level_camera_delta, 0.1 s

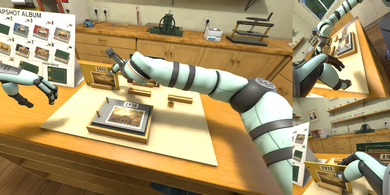R -132 237 417, -80 57 19, 22 -2 98, 0, tips 13 32 104, 21 42 105, 4 43 104. L -281 234 229, 0 100 0, -91 0 -41, 36, tips 13 -15 104, 20 -63 105, 6 -64 105. Base. Head -10 23. Camera 336, 4 66 75, 100 -6 0

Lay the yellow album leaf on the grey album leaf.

R500499500t504528485i494485492m500488493 L500500500500500500499t500500500i500500500m500501500 B500500500 E500500
